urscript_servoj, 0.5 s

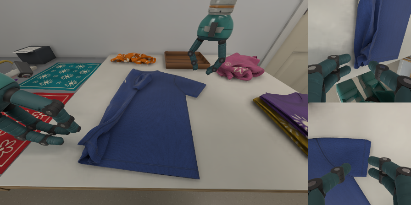R joints 89 43 -87 68 -84 76 -17, 562 -171 882, 0 0 -100, -50 -87 0, 29, tips 0 -24 146, 12 22 147, -12 23 147. L joints 41 79 -55 127 -86 49 -44, 315 176 864, 0 -57 -82, -1 -82 57, 30, tips 0 24 146, 12 -23 146, -12 -23 147. Torso joints 486. Base. Head 0 42. Camera 192 0 1049, 74 0 -67, 0 -100 0
servoj([1.5510, 0.7459, -1.5116, 1.1892, -1.4693, 1.3184, -0.3036]) # right
rq_move(196) # right
set_thumb([0.000, -0.024, 0.146]) # right
set_index([0.012, 0.022, 0.147]) # right
set_middle([-0.012, 0.023, 0.147]) # right
servoj([0.7197, 1.3775, -0.9515, 2.2128, -1.4946, 0.8538, -0.7615]) # left
rq_move(195) # left
set_thumb([0.000, 0.024, 0.146]) # left
set_index([0.012, -0.023, 0.146]) # left
set_middle([-0.012, -0.023, 0.147]) # left
set_torso([0.486])
set_base([0.000, 0.000, 0.0000])
set_head([-0.0017, 0.7326])

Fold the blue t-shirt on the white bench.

set_index([0.012, 0.023, 0.147]) # right
servoj([0.7174, 1.2872, -0.9967, 2.1957, -1.6086, 0.8485, -0.6979]) # left
set_thumb([0.000, 0.025, 0.146]) # left
set_head([-0.0038, 0.7338])
